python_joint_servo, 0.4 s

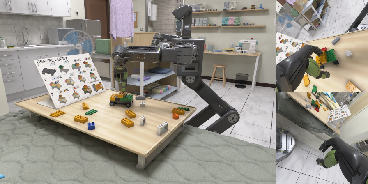R joints 79 122 -66 135 127 -66 -39, 234 -354 282, 0 0 -100, 64 77 0, 31, tips 15 24 125, 23 70 126, 6 70 125, -10 40 67, -22 39 60. L joints 102 72 -101 82 129 -83 -80, 436 380 233, 0 1 -100, -3 100 1, 73, tips 15 -3 125, 24 -91 125, 6 -91 125, -10 -40 66, -21 -39 59. Torso joints 303. Base. Camera 359 1440 529, 0 -96 -29, -100 0 0
right.servo_j([1.373, 2.125, -1.150, 2.348, 2.211, -1.154, -0.682])
right.gripper.move(0.031)
right.move_thumb(0.015, 0.024, 0.125)
right.move_index(0.023, 0.070, 0.126)
right.move_middle(0.006, 0.070, 0.125)
right.move_ring(-0.010, 0.040, 0.067)
right.move_little(-0.022, 0.039, 0.060)
left.servo_j([1.778, 1.255, -1.767, 1.437, 2.260, -1.452, -1.396])
left.gripper.move(0.073)
left.move_thumb(0.015, -0.003, 0.125)
left.move_index(0.024, -0.091, 0.125)
left.move_middle(0.006, -0.091, 0.125)
left.move_ring(-0.010, -0.040, 0.066)
left.move_little(-0.021, -0.039, 0.059)
torso.move(0.303)
base.move(0.000, 0.000, 0.000)

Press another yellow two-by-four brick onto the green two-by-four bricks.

right.servo_j([1.372, 2.125, -1.151, 2.348, 2.210, -1.153, -0.682])
right.move_thumb(0.015, 0.023, 0.125)
right.move_index(0.023, 0.069, 0.125)
right.move_middle(0.006, 0.069, 0.126)
right.move_little(-0.021, 0.039, 0.060)
left.servo_j([1.743, 1.439, -1.748, 1.413, 2.202, -1.396, -1.317])
left.gripper.move(0.081)
left.move_thumb(0.015, 0.001, 0.125)
left.move_index(0.024, -0.095, 0.125)
left.move_middle(0.006, -0.094, 0.125)
left.move_ring(-0.010, -0.040, 0.065)
